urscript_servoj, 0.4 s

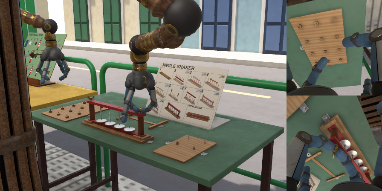R joints 73 58 -129 121 42 -79 -35, 418 -231 118, 0 0 -100, -17 99 0, 8, tips 0 -13 162, 120 0 174, 1 15 163, -121 0 174. L joints 85 78 -128 123 57 -67 -7, 423 413 182, 0 0 -100, -57 82 0, 55, tips 0 38 168, 146 0 157, 0 -37 168, -146 0 157. Torso joints 616. Base. Camera -557 -1135 520, 72 65 -24, 67 -74 -2
servoj([1.2708, 1.0196, -2.2534, 2.1157, 0.7383, -1.3774, -0.6093]) # right
rq_move(244) # right
set_thumb([0.000, -0.013, 0.162]) # right
set_index([0.120, 0.000, 0.174]) # right
set_middle([0.001, 0.015, 0.163]) # right
set_ring([-0.121, 0.000, 0.174]) # right
servoj([1.4879, 1.3594, -2.2299, 2.1466, 0.9925, -1.1702, -0.1139]) # left
rq_move(183) # left
set_thumb([0.000, 0.038, 0.168]) # left
set_index([0.146, 0.000, 0.157]) # left
set_middle([0.000, -0.037, 0.168]) # left
set_ring([-0.146, 0.000, 0.157]) # left
set_torso([0.616])
set_base([0.000, 0.000, 0.0000])

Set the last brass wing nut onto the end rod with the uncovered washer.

servoj([1.4801, 0.8002, -2.2094, 2.1157, 0.6119, -1.5673, 0.0178]) # right
rq_move(255) # right
set_thumb([0.000, -0.010, 0.161]) # right
set_middle([-0.002, 0.010, 0.160]) # right
set_ring([-0.121, 0.000, 0.175]) # right
servoj([1.4864, 1.3590, -2.2295, 2.1450, 0.9933, -1.1705, -0.1142]) # left
rq_move(182) # left
set_index([0.147, 0.000, 0.157]) # left
set_base([0.000, 0.000, -0.0004])
